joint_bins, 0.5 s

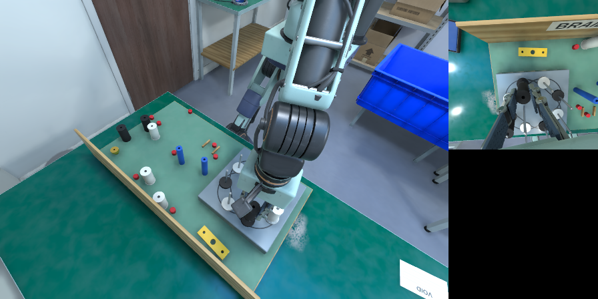R joints -18 51 4 86 -6 43 12, 563 196 118, 1 -2 -100, 21 -98 2, 29. Torso joints 308. Base. Camera 760 233 589, -49 -34 -80, -63 77 6

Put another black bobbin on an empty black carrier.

127 137 127 126 127 121 128 0 128 128 128 128
